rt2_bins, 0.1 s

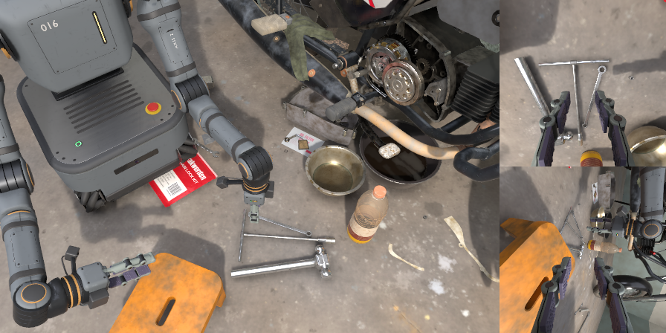R 569 -120 249, 0 88 -47, 0 47 88, 36. L 544 206 127, 0 0 -100, -75 66 0, 39. Camera 980 -93 1109, -48 31 -82, 57 82 -2

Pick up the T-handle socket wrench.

0 128 128 128 128 128 128 168 131 129 125 128 128 128 160
